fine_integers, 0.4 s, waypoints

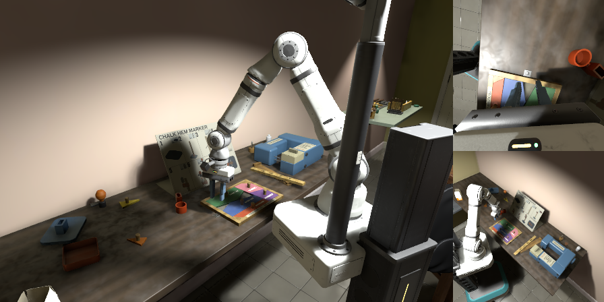R 324 343 83, -5 6 -100, 76 65 0, 30. Base. Camera -535 677 618, 86 -37 -36, -39 -92 1
32392,34309,8251,-12824,-27868,-531,2971,0,0,0

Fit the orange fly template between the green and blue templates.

29695,49728,7987,-9616,-29418,-209,2971,11,0,-2
